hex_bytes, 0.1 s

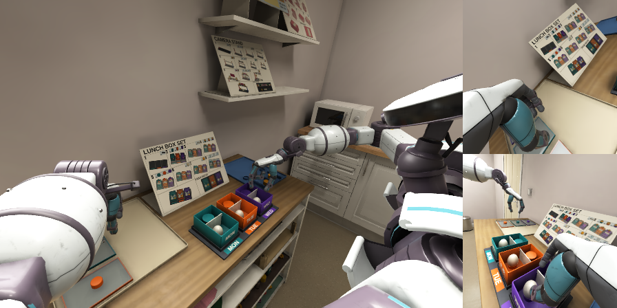R 164 509 797, -18 91 -38, -98 -16 8, 28, tips 22 25 153, 22 92 155, 9 55 83. L -328 472 495, 0 100 0, 41 0 -91, 43, tips 22 -26 153, 34 -90 155, 9 -90 154. Base. Camera 628, 3 41 91, 100 -7 0

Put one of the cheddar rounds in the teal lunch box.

7067A877C82277F841C3E800800800800800800800803817800800800800800800A11800800800800800800800800800800800800
